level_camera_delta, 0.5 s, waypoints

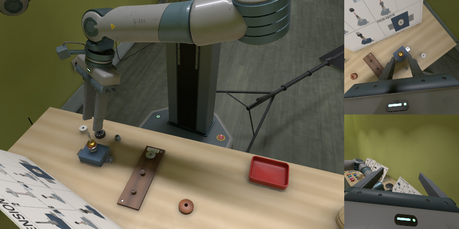R -358 75 708, 33 7 -94, -94 0 -33, 128. L -225 532 546, -25 95 -21, -65 0 76, 45. Camera 1463, -2 69 73, 100 2 0

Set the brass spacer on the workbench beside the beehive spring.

R500500500500500500500 L486553482500499500500
